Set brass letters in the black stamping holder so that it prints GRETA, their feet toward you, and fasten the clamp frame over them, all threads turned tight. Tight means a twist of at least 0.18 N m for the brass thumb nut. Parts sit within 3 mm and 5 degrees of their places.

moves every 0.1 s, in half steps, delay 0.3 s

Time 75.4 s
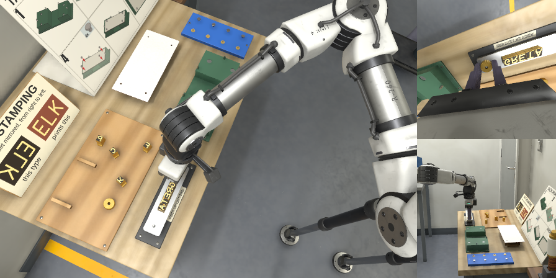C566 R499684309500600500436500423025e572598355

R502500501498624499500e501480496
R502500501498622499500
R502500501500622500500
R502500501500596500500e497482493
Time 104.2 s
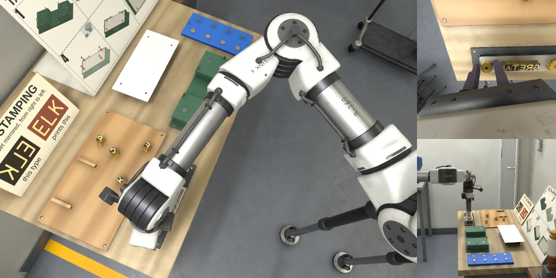C566 R485684276500600500517500599025e543606343

R498500499500550500500e498490496
R498500499500596500500
R498500499500618500500e498490496
R498500499500622500500
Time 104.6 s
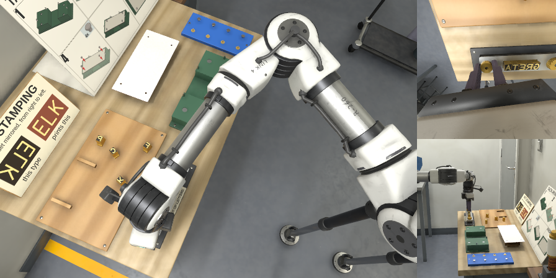C566 R485684276500600500531500595025e543605343

R498500499500624500500e500494500
R498500499500624500500e500490500
R498500499500624500500
R497500498500622500500e498486496
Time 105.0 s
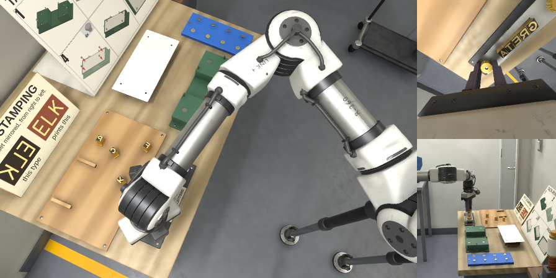C566 R485684276500600500593500537025e543604343

R497500498499622502500
R497500498499624502500e499488497
R497500498497624501500
R497500498499624502500e499488497
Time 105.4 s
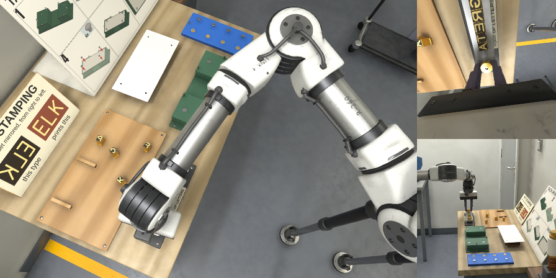C566 R486684276500600501587500451025e543601342

R497498498499624502500e499484494
R496500499499624502500
R496500499499624502500e497484493
R496500499499624502500
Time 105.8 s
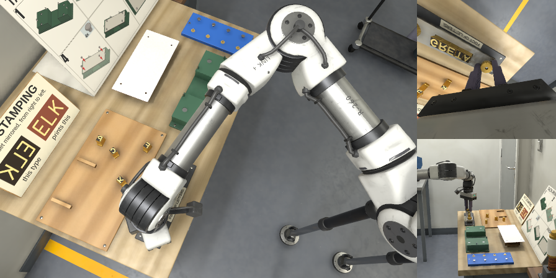C566 R486684276500600500515500401025e542599341

R496498499499624502500e499484494
R496498499499624502500
R496498499499622502500e501482496
R497498501499622502500e498478492
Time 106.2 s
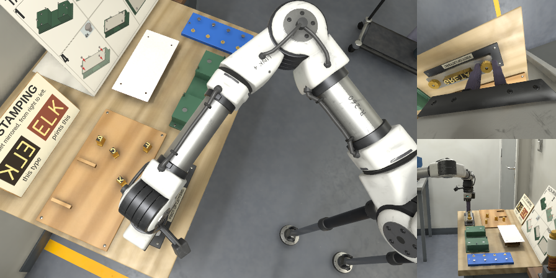C566 R486684275500600500432501427025e542596340

R497498501499624502500
R497498501500616500500e498480492
R497498501500574500500
hold
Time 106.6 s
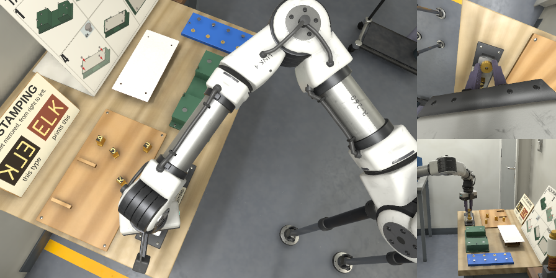C566 R486684275500600500400500508025e542593339

hold
hold
R497498501500500500510
R497498501500500500507
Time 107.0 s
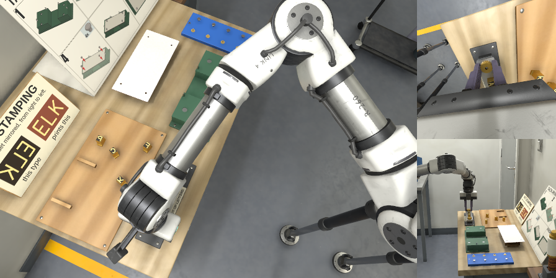C566 R486684275501600500408501539025e541591338

hold
hold
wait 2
R502502501500474500500
R502502501500426500500e504510508
